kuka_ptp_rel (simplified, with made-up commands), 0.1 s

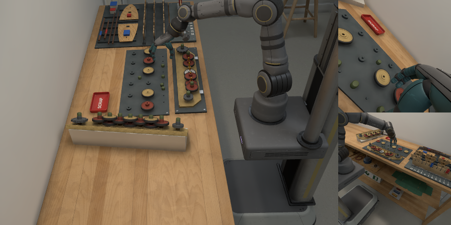R joints 71 13 40 100 19 40 -46, 479 -207 891, 1 0 -100, 100 2 1, 60, tips 13 3 105, 20 75 106, 6 75 105. Torso joints 383. Base. Camera 427 983 1673, 2 -73 -68, -100 0 -4

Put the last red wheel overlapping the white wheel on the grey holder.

PTP_REL {A1 0.97, A2 -6.67, A3 -1.02, A4 5.29, A5 6.81, A6 1.72, A7 -4.69}
GRIP(59.7)
